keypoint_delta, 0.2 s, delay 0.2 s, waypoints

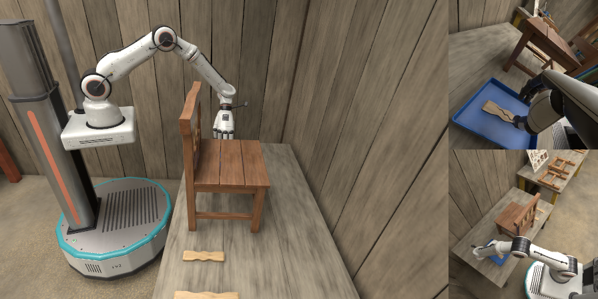R 46 668 1095, 1 100 0, -5 0 -100, 45, tips 21 34 177, 34 99 178, 9 100 178, -14 57 93, -31 56 84. Base. Camera 780, 2 53 85, 100 -4 0

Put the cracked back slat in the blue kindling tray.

R459428494499500503500499494t500500500m500500500r500500500l501499501 B500500500
